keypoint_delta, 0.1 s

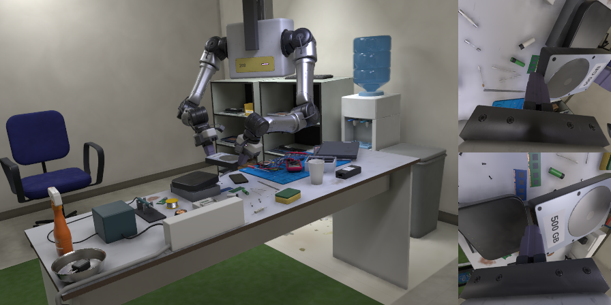R -109 415 1665, 25 94 -22, 74 -33 -58, 0. L 22 427 1564, -37 89 27, -69 -46 55, 0. Base. Camera 1338, -2 24 97, 100 7 0

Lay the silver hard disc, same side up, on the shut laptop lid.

R508499496505498496505497497 L493500505493494507498499502 B503498550
